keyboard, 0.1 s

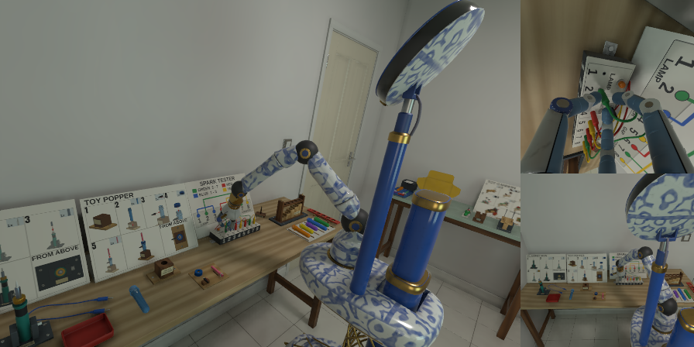R -87 635 1176, -19 91 36, -45 -41 79, 18, tips 0 -18 147, 14 9 146, -14 9 147. Base. Camera 711, 4 29 96, 99 -13 0

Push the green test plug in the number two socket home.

> r3 k4 l3 x1
